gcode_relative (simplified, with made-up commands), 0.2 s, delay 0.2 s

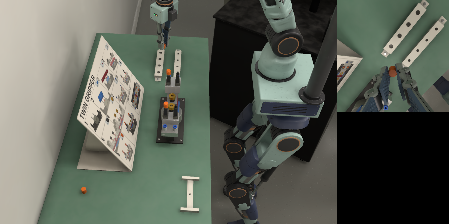R 455 -128 184, 2 0 -100, -59 -81 -1, 15. Base. Camera 360 1154 1144, 4 -69 -73, -100 -7 1

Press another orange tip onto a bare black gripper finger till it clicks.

G91 G1 X-16.9 Y41.0 Z13.4 A0.0 B0.1 C1.3 S8.0
